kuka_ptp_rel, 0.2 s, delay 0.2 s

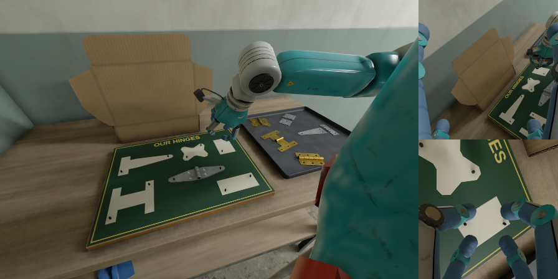R joints 2 55 -27 128 -156 80 -32, 370 -360 101, 46 -11 -88, -18 -98 2, 36, tips 0 -25 123, 25 0 123, 0 25 123, -25 0 123. L joints 33 41 -11 135 -98 56 -71, 379 83 460, 30 -94 -17, -86 -35 37, 126, tips 0 73 123, 73 0 123, 0 -73 123, -73 0 123. Torso joints 575. Base. Head -47 38. Camera 135 -63 361, 54 -57 -62, -73 -68 0

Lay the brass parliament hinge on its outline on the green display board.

R: PTP_REL {A1 -4.90, A2 1.79, A3 5.24, A4 -0.90, A5 1.04, A6 -1.47, A7 4.66}
R: GRIP(36.1)
